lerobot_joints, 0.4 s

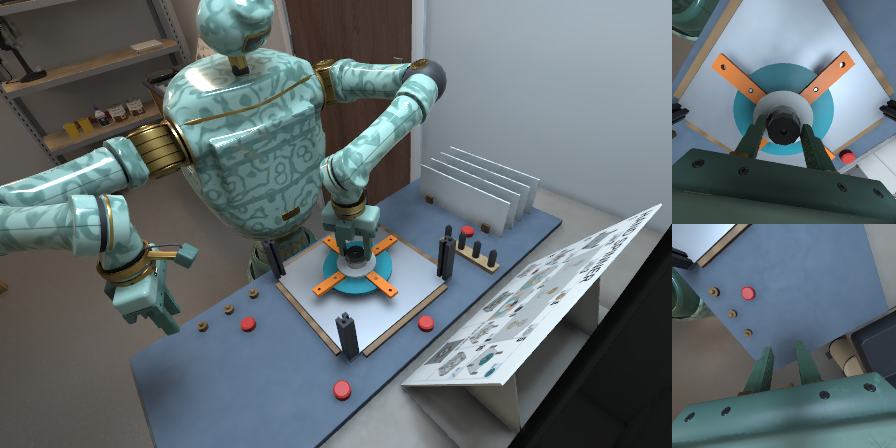R joints 129 76 -108 117 -119 117 -68, 422 -373 999, 0 0 -100, 94 -35 0, 30. L joints 110 11 -104 98 -110 91 -2, 454 -3 906, 1 -1 -100, 86 51 0, 48. Torso joints 258. Base. Camera 893 -313 1452, -65 40 -65, 62 78 -13
{"right_j1.pos": 129.0, "right_j2.pos": 75.8, "right_j3.pos": -107.9, "right_j4.pos": 116.7, "right_j5.pos": -118.8, "right_j6.pos": 116.7, "right_j7.pos": -68.4, "right_grip.pos": 27, "left_j1.pos": 110.3, "left_j2.pos": 11.4, "left_j3.pos": -104.4, "left_j4.pos": 98.1, "left_j5.pos": -109.9, "left_j6.pos": 90.8, "left_j7.pos": -1.6, "left_grip.pos": 43, "t1.pos": 257.7, "forward.pos": 0.0, "left.pos": 0.0, "turn_left.pos": 0.0}

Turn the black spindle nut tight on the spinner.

{"right_j1.pos": 128.9, "right_j2.pos": 75.8, "right_j3.pos": -108.0, "right_j4.pos": 116.7, "right_j5.pos": -118.8, "right_j6.pos": 116.6, "right_j7.pos": -68.4, "right_grip.pos": 27, "left_j1.pos": 106.1, "left_j2.pos": 12.1, "left_j3.pos": -99.6, "left_j4.pos": 98.3, "left_j5.pos": -116.5, "left_j6.pos": 96.7, "left_j7.pos": 49.4, "left_grip.pos": 43, "t1.pos": 258.2, "forward.pos": 0.0, "left.pos": 0.0, "turn_left.pos": 0.0}
